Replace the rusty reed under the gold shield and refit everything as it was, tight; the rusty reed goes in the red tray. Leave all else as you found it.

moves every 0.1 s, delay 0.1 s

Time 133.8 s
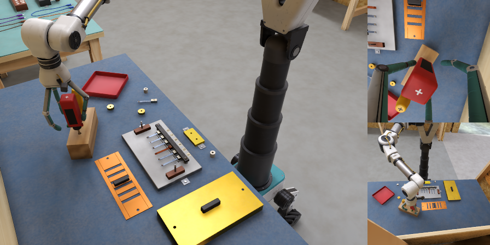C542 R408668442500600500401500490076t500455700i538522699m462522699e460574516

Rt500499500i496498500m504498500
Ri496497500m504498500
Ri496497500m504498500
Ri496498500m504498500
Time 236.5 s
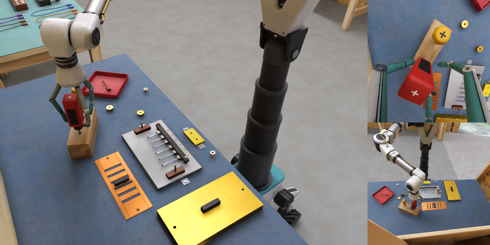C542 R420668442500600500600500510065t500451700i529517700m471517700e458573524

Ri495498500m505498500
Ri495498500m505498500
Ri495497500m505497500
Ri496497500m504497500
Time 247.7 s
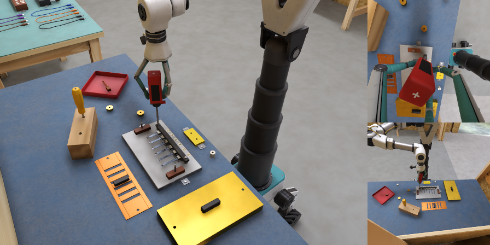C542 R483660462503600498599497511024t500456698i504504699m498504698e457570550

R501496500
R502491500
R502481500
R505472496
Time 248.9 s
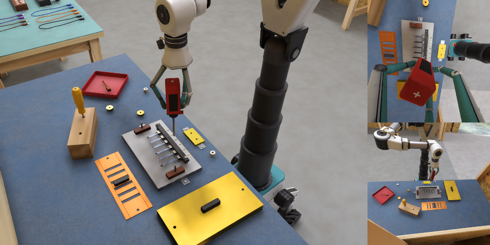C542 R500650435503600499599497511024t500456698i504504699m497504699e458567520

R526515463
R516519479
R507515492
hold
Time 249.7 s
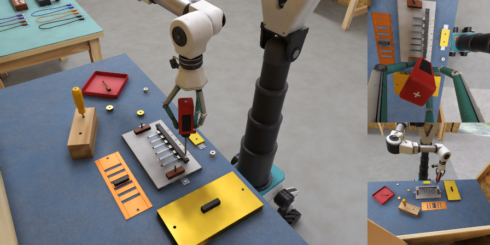C542 R508657422504600498599497511024t500456698i504504699m497504699e463571504

hold
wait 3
R502495500
R501493499
R501492499
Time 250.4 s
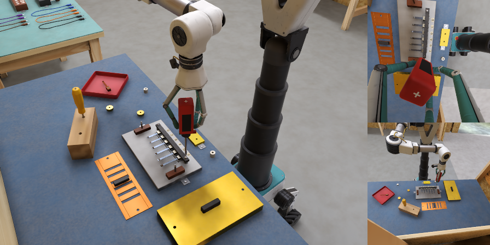C542 R508657422504600498599497511024t500456698i504504699m497504699e463571504

hold
hold
R502498500
hold
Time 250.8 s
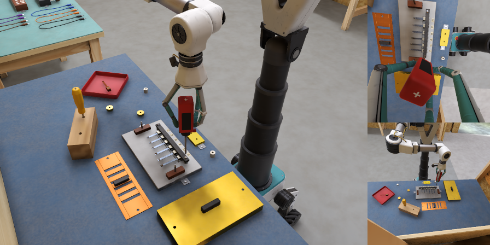C542 R508655422504600498599497511024t500456698i504504699m497504699e463570504

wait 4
R502499500501500501500
R502500500
R502502500
R501503499
R501504500
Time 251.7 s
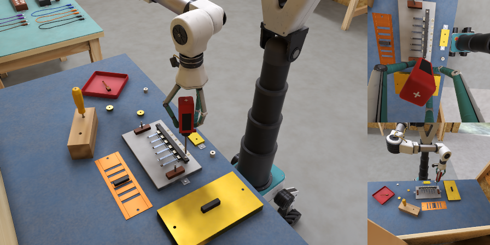C542 R508656422503600499599497511024t500456698i504504699m497504699e463571503

R501504500
R501503500
R501503500
R501502500
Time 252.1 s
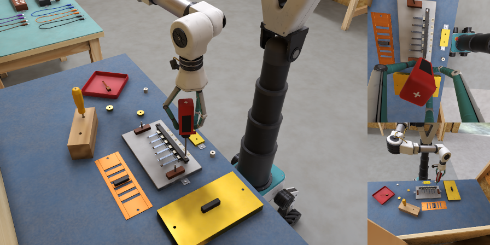C542 R508658422503600499599497511024t500456698i504504699m497504699e463572503

R502503500
hold
R502501500
R501498500
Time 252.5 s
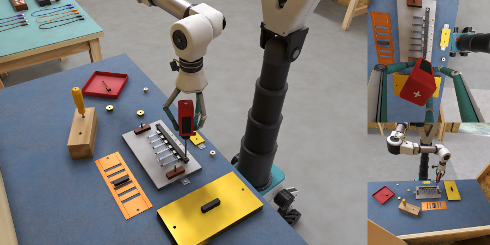C542 R508659422503600499599497511024t500456698i504504699m497504699e463572503

hold
hold
hold
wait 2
R502500500
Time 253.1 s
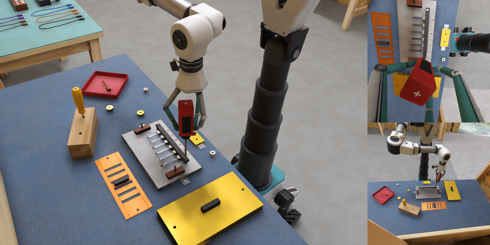C542 R507659422503600499599497511024t500456698i504504699m497504699e463572503

R502502500
R502503500
R501504500
R501505500
hold
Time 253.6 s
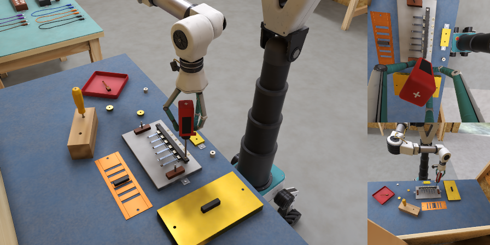C542 R508659422503600498599497511024t500456698i504504699m498504698e463573503

hold
hold
hold
R501505501
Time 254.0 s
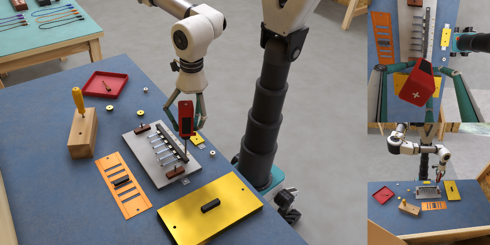C542 R508659422503600498599497511024t500456698i504504699m498504698e463573503

hold
hold
hold
hold
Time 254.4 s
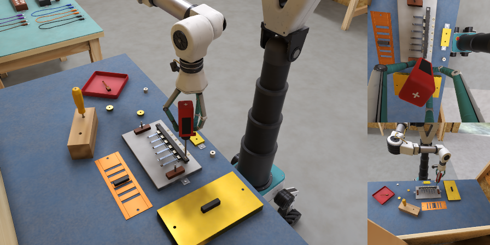C542 R507659422503600498599497511024t500456698i504504699m498504698e463573503

R502505501
hold
hold
hold
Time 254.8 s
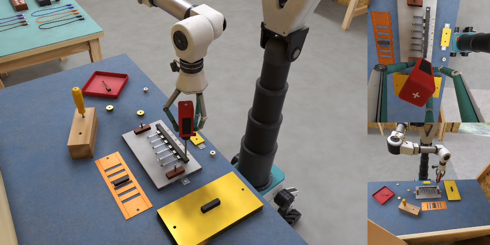C542 R508659422503600498599497511024t500456698i504504699m498504698e463573503

R501505502
hold
hold
hold
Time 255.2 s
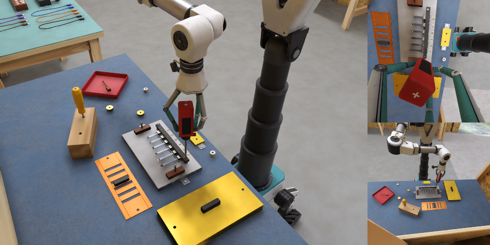C542 R507659422503600498599498511024t500456698i504504699m498504698e463573503

hold
R502505501
hold
hold
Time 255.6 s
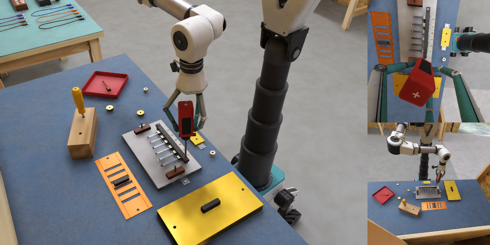C542 R508660422503600498599497511024t500456698i504504699m498504698e463573503

R501505501
hold
R501505501
hold
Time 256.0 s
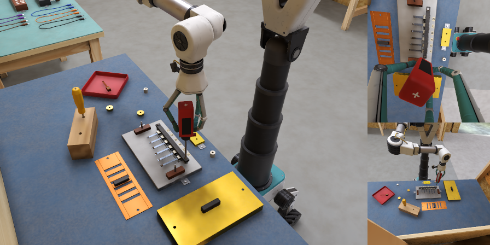C542 R507660422503600498599498511024t500456698i504504699m498504698e463573503

hold
hold
R502505501
hold
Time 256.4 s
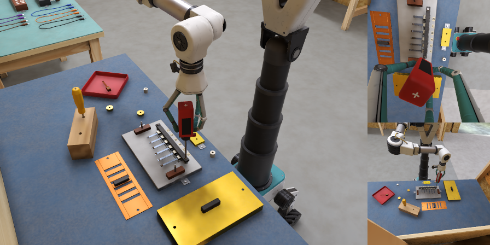C542 R507660422503600498599497511024t500456698i504504699m498504698e463573503

hold
R501505501
R501504501
hold
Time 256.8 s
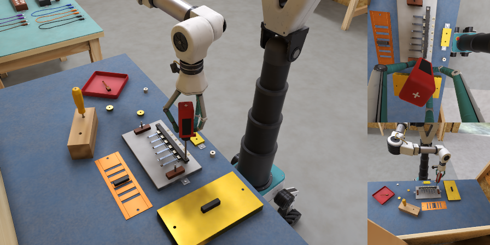C542 R508660422503600498599498511024t500456698i504504699m498504698e463573503

R501505501
hold
hold
Rm548469463
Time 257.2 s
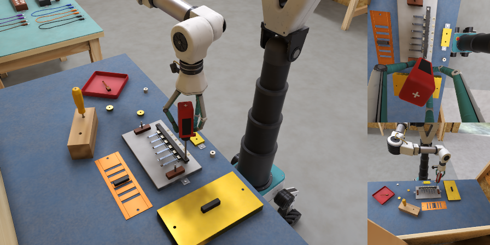C542 R507660422503600498599498511024t500456698i505504699m499504698e463573503

hold
R502505502
Ri444470461
Rt500544488i440471460m538469467
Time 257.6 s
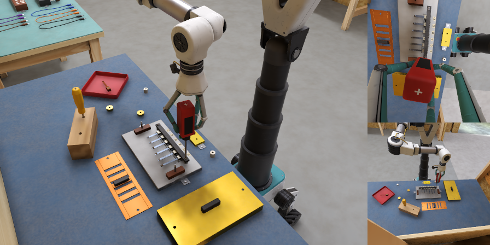C542 R508660421503600498599498512033t500457697i514502700m510505695e463573503

Ri436473459
Rt500542489i433474459m531469470
Rt500541489m532469469
hold
Ri433475459
Ri432476459
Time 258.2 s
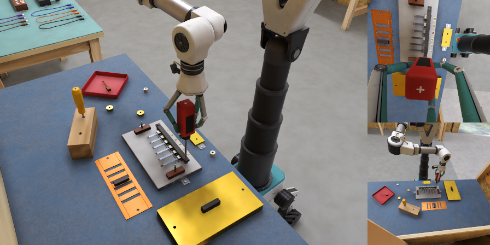C542 R508660422502600498599498513037t500458697i517502700m513505695e463573503

R501504502501502499500
R501504502501499499500i432477459
R501503503500495499500
R501502503500492499500i431478458
R501501503500491499500
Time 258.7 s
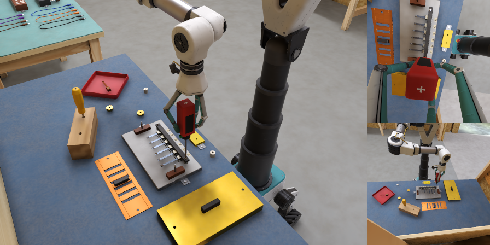C542 R507660422502600499598498518035t500458697i516503700m512505695e463573503

R501500503501492499500
R501499502501493499500
R501498502500494500500i438469459m536467467
R502497501500494500500t501542489
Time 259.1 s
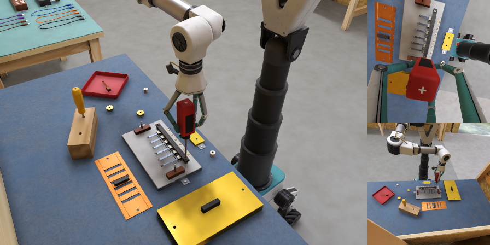C542 R507660423503600500596497527032t500459697i514504700m510506696e463573503

R502496501500494500500
R502495501500494500500
R501494500500495500500
R501494501500495500500
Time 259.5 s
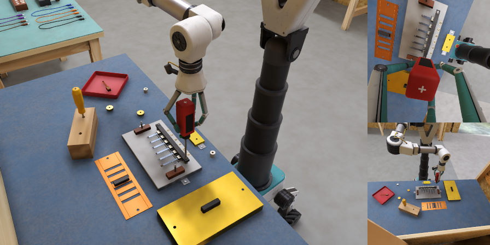C542 R507660423503600500594497534032t500458697i514504700m510506696e463572504

hold
hold
R502498500
hold
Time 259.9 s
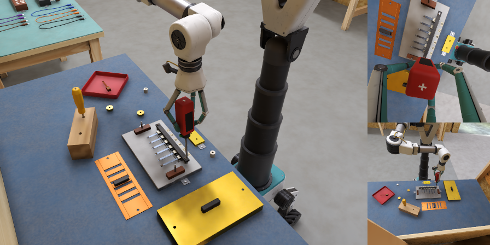C542 R507659424504600500593497536032t500458697i514504700m510506696e463572504

hold
hold
hold
hold
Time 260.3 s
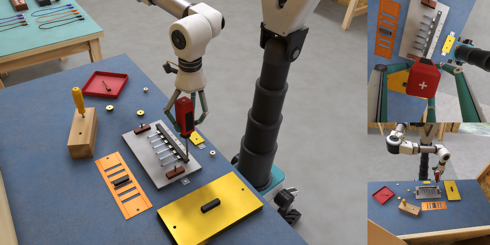C542 R507659424504600500593497536032t500458697i514504700m510506696e463572504

R502489500
R500481502
R493473512501500502500
R485472525503500502500
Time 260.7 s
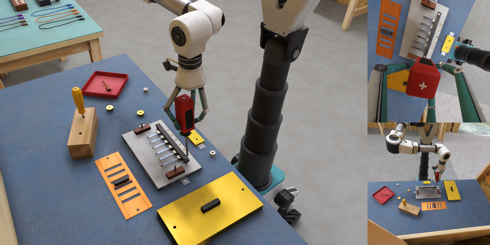C542 R507656424504600500593497536032t500458697i514504700m510506696e463571504

R474478542504500502500
R465486554504500502500e484485554
R460494563504500503500e485488562
R458497565505500503500
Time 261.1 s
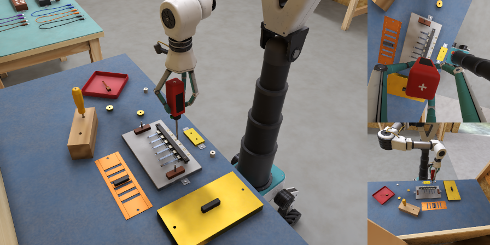C542 R498650437502600503593497536032t500458697i514504700m510506696e459566514

R461502563505500503500
R465507557505500503500
R475515540
R486519523503500502500
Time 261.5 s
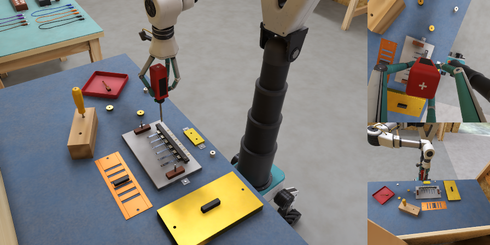C542 R485651458499600508593498536032t500458697i514504700m510506696e456564535

R496516509
hold
hold
R502499500
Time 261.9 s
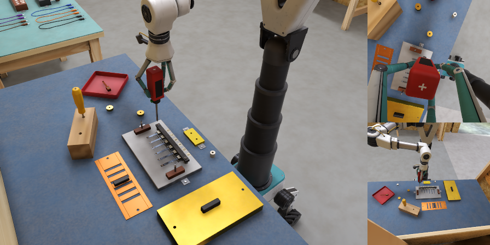C542 R483657462498599510593498536032t500458697i514504700m510506696e456566539

hold
hold
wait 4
R501497500499500499500
R501497500498500498500
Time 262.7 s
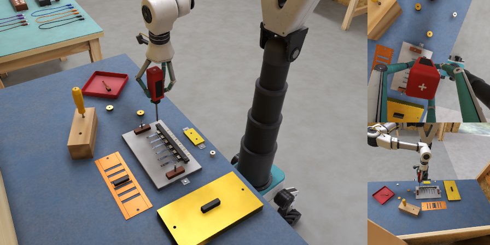C542 R483657462498599510593499536032t500458697i514504700m510506696e456566540

Ri438470459
hold
hold
hold
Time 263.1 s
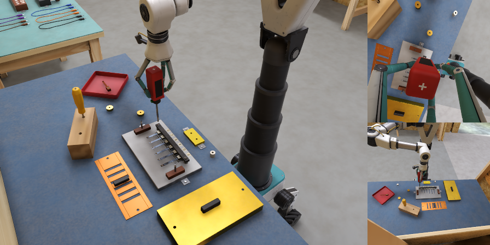C542 R483656462500600508593497536032t500458697i514504700m510506696e456567541

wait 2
R501498500
R501500500500499501500
R501502500
R502503500
R502503500
R502503500
